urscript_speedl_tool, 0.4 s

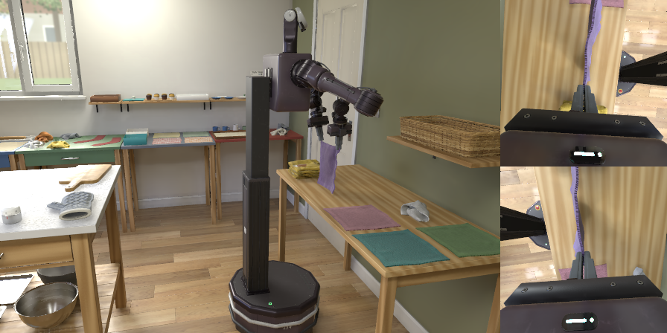R 444 404 1810, 6 98 19, 98 -9 19, 2. L 397 404 2033, 17 94 -31, -97 10 -24, 1. Base. Camera 676, 0 27 96, 100 0 0

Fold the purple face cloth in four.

speedl(in_tool([0.000, 0.000, 0.000, 0.00, 0.00, 0.00]), a=5) # right
rq_move(255) # right
speedl(in_tool([0.000, 0.000, 0.000, 0.00, 0.00, 0.00]), a=5) # left
rq_move(255) # left
set_base([0.000, 0.000, 0.000])
